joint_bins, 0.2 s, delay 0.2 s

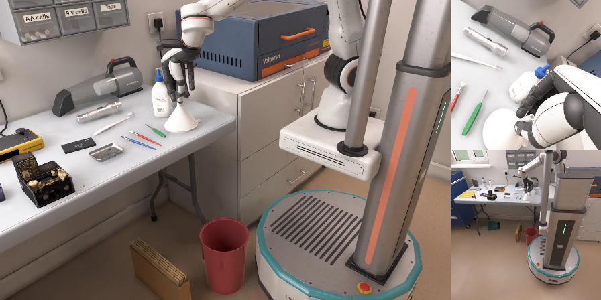R joints -56 9 109 -61 66 76, 461 378 849, -1 0 -100, 96 -26 0, 6, tips 22 52 176, 30 77 177, 6 82 178, -18 75 173, -39 78 155. Torso joints 340. Camera -401 1075 1279, 59 -63 -50, -74 -67 -2

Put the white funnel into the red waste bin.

128 124 124 129 135 119 0 128 129 128 128 127 128 128 126 127 128 128 128 128 128 128 128
